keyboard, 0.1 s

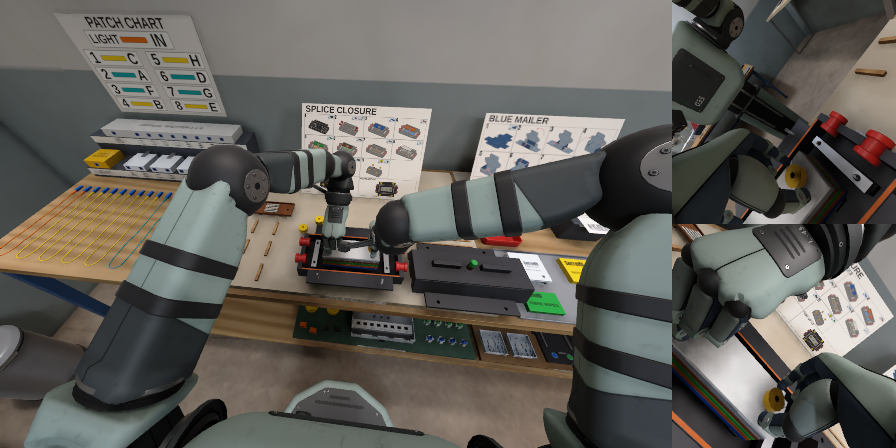R 97 483 339, 0 100 0, 12 0 99, 19, tips 13 17 104, 13 61 105, 5 36 62, -8 34 55. L -13 482 349, 1 100 0, 14 0 99, 20, tips 13 -17 105, 13 -62 106, 5 -36 62, -8 -34 55. Base. Head 6 49. Camera 582, 0 75 66, 100 0 0

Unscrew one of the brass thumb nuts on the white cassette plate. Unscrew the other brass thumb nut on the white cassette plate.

R> x2 thumb 0 2 0 L> x3 thumb 0 -2 0 index -1 4 0
